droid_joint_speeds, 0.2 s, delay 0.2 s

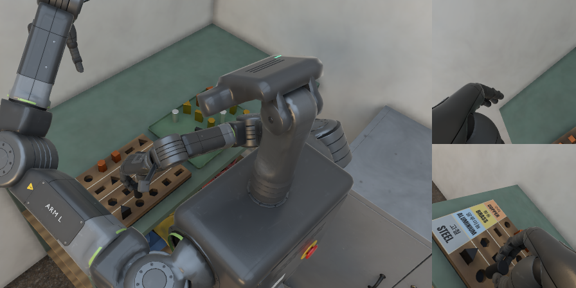R joints 49 19 -70 120 23 -93 57, 371 31 111, 0 0 -100, 91 40 0, 16, tips 16 30 124, 24 61 125, 7 62 125, -10 43 56, -22 42 51. L joints 97 10 -52 73 50 -107 46, 565 51 454, 0 0 -100, -100 0 0, 96, tips 15 12 123, 21 -106 124, 4 -106 125, -13 -107 122, -28 -104 102. Torso joints 369. Base. Camera -172 323 992, 44 -49 -75, -69 -72 7

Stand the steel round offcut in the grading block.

[-0.08, 0.02, -0.06, -0.06, -0.10, 0.11, 0.00, 0.99, 0.000, 0.000, 0.000, 0.000, 0.000, 0.000, 0.000, 0.000, 0.000, 0.000, 0.000, 0.000, 0.000, 0.000, 0.000, 0.00, 0.00, 0.00, 0.00, 0.00, 0.00, 0.00, 0.00, 0.000, 0.000, 0.000, 0.000, 0.000, 0.000, 0.000, 0.000, 0.000, 0.000, 0.000, 0.000, 0.000, 0.000, 0.000, 0.000, 0.000, 0.000, 0.00]
